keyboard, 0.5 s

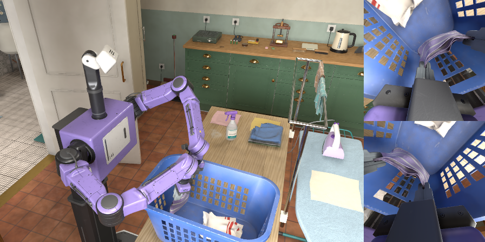R -27 993 964, -20 97 13, 33 19 -93, 4. L 22 992 1073, -22 97 7, -92 -19 -36, 4. Base. Camera 2032, 0 53 85, 100 1 0

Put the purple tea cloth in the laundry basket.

R> f2 s1 x1 L> f3 x1
